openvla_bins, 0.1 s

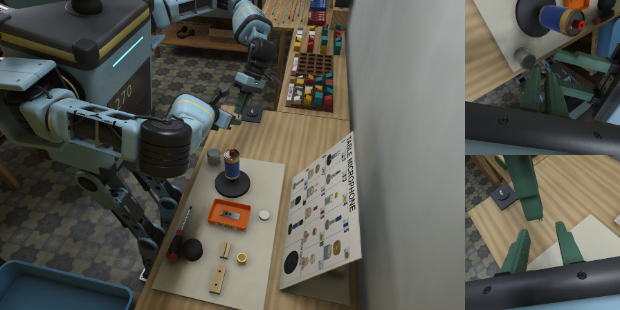R 3 -121 1048, 55 3 83, 73 45 -51, 36. L 23 -153 1057, -34 88 32, -60 6 -80, 8. Base. Camera 889, -2 -70 -71

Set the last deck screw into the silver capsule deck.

128 128 128 128 128 128 83 128 128 128 128 128 128 13 128 128 128
